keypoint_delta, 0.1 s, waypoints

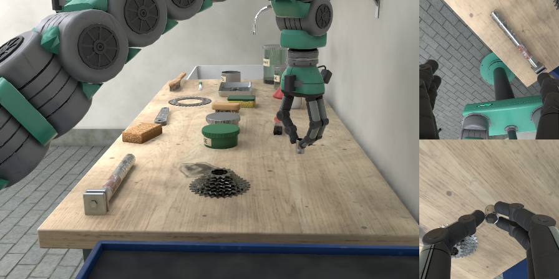R 177 282 932, 0 100 1, 66 0 -75, 13, tips 0 -14 145, 12 15 146, -12 16 146. L -275 126 1010, 0 100 0, 63 0 -78, 126, tips 0 75 145, 12 -74 147, -12 -74 147. Camera 379, -1 29 96, 100 2 0

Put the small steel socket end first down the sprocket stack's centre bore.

R389493496505499487492499509t500506498i500496499m500494498 L500500500500500500500500500
